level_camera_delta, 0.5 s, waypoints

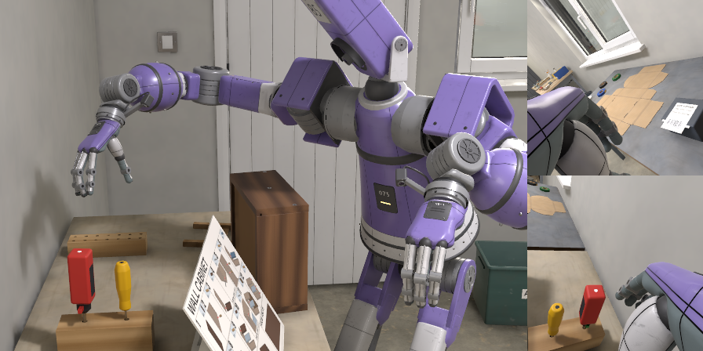R -336 469 1473, 19 97 -18, -57 -4 -82, 96, tips 15 -12 123, 21 105 124, 4 106 125, -13 107 122. L 218 468 942, -11 97 -23, 40 26 88, 34, tips 15 -22 124, 21 -71 125, 4 -72 126, -13 -72 121. Base. Camera 791, 0 29 96, 100 1 0

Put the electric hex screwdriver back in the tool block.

R512485561500509499500t500500500i500499500m500500500r500499500 L500500500500500500501t500500500i500500500 B500500500
